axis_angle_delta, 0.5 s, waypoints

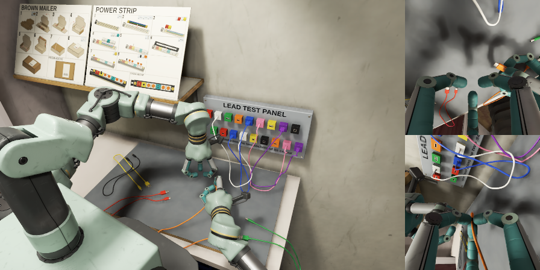R 526 39 115, 77 61 -17, -24 3 -97, 5, tips 0 -11 132, 9 5 133, -9 5 133. L 529 105 131, -1 -1 -100, 10 -100 1, 23, tips 0 19 133, 17 -10 132, -17 -9 132. Base. Camera -53 -350 799, 66 50 -56, 57 -82 -6

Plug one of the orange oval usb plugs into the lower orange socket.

right position: 4.0 -4.1 1.8; rotation: 0.61 0.12 -0.78 13.0; gripper: 0.0; thumb: 0.0 1.1 -0.8; index: -1.5 -1.0 -1.5; middle: 1.5 -0.9 -1.3
left position: -5.3 6.7 1.0; rotation: 0.66 -0.75 -0.04 0.6; gripper: 2.2; thumb: 0.0 -0.1 -0.1; index: 0.0 0.0 0.0; middle: 0.1 0.0 0.0
base: 0.0 0.1 0.0
